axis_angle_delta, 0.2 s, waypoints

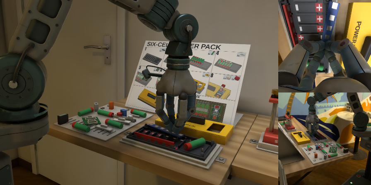R 391 -432 848, 3 0 -100, 45 -90 1, 2, tips 0 -10 159, 11 0 158, 0 11 159, -11 0 159. Base. Camera -248 -485 1095, 94 23 -24, 24 -97 2

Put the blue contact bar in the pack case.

position: 0.2 0.3 0.6; rotation: 0.00 0.00 -1.00 1.7; gripper: 0.0; thumb: 0.0 -0.1 -0.2; index: 0.1 0.0 -0.2; middle: 0.0 0.0 -0.3; ring: 0.0 0.0 -0.3
